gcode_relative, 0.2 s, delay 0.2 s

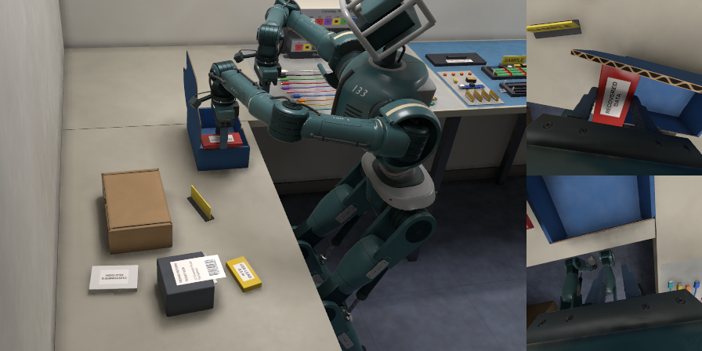R 299 -240 162, 0 0 -100, 1 -100 0, 26. L 456 -84 124, -1 1 -100, 0 -100 -1, 58. Base. Camera 766 1419 1105, -23 -78 -58, -97 23 8

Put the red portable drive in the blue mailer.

T2 G91 G1 X-1.3 Y-15.6 Z-7.1 A0.0 B0.0 C0.0 S53.5
